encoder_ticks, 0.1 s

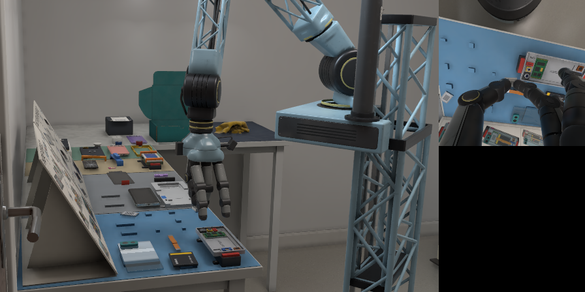R joints -41 40 32 125 -48 27 -36, 256 483 900, 1 1 -100, -84 54 0, 3, tips 0 -14 176, 30 95 176, 0 12 179, -30 94 176. Torso joints 573. Base. Camera -505 1652 1336, 51 -84 -21, -85 -52 3
1578,2502,2407,3472,1503,2355,1636,3,0,-14,176,30,95,176,0,12,179,-30,94,176,573,0,0,2048

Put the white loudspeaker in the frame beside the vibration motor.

1490,2519,2405,3425,1532,2381,1723,0,0,-3,171,30,94,177,0,-4,171,-30,94,176,573,0,0,2048
